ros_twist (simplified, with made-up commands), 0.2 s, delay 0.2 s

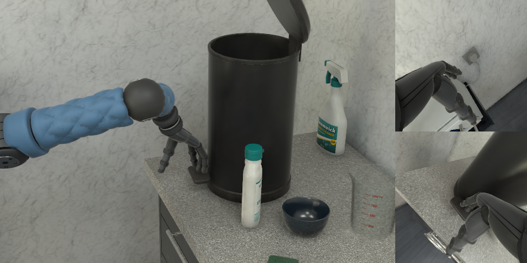R 271 -694 92, -6 16 -99, 33 -93 -17, 96, tips 17 -13 122, 29 106 123, 6 104 126, -18 107 121. L 495 -55 329, 0 0 -100, -100 0 0, 96, tips 17 13 122, 29 -106 123, 6 -107 125, -18 -107 121. Camera -1305 -377 958, 88 -21 -43, -23 -97 0

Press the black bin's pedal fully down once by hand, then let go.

right_twist: {linear: {x: -0.027, y: 0.079, z: 0.146}, angular: {x: 0.00, y: 0.00, z: 0.00}}
right_gripper: {position: 0.096}
right_thumb: {thumb_x: 0.000, thumb_y: 0.000, thumb_z: 0.000}
right_index: {index_x: 0.000, index_y: 0.000, index_z: 0.000}
right_middle: {middle_x: 0.000, middle_y: 0.000, middle_z: 0.000}
right_ring: {ring_x: 0.000, ring_y: 0.000, ring_z: 0.000}
left_twist: {linear: {x: -0.001, y: 0.002, z: 0.000}, angular: {x: 0.00, y: 0.00, z: 0.00}}
left_gripper: {position: 0.096}
left_thumb: {thumb_x: 0.000, thumb_y: 0.000, thumb_z: 0.000}
left_index: {index_x: 0.000, index_y: 0.000, index_z: 0.000}
left_middle: {middle_x: 0.000, middle_y: 0.000, middle_z: 0.000}
left_ring: {ring_x: 0.000, ring_y: 0.000, ring_z: 0.000}
